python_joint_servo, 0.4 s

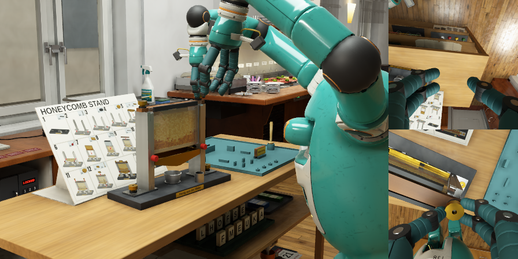R joints 129 68 -90 95 -60 97 -24, 447 -191 289, -1 -2 -100, -21 -98 2, 16, tips 0 -17 145, 12 18 146, -12 15 146. L joints 113 97 -56 109 -63 106 110, 376 324 365, 26 -10 -96, 44 90 3, 38, tips 0 28 146, 12 -27 146, -12 -27 147. Torso joints 468. Base. Camera 319 1374 480, 9 -98 -19, -100 -9 0
right.servo_j([2.257, 1.183, -1.565, 1.662, -1.039, 1.697, -0.411])
right.gripper.move(0.016)
right.move_thumb(0.000, -0.017, 0.145)
right.move_index(0.012, 0.018, 0.146)
right.move_middle(-0.012, 0.015, 0.146)
left.servo_j([1.978, 1.700, -0.970, 1.898, -1.091, 1.847, 1.920])
left.gripper.move(0.038)
left.move_thumb(0.000, 0.028, 0.146)
left.move_index(0.012, -0.027, 0.146)
left.move_middle(-0.012, -0.027, 0.147)
torso.move(0.468)
base.move(0.000, 0.000, 0.000)

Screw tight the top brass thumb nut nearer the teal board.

right.servo_j([2.324, 1.178, -1.668, 1.658, -1.006, 1.648, 0.231])
right.gripper.move(0.001)
right.move_thumb(0.000, 0.000, 0.138)
right.move_index(0.012, 0.002, 0.140)
right.move_middle(-0.012, 0.001, 0.140)
left.servo_j([1.974, 1.699, -0.972, 1.898, -1.092, 1.845, 1.919])
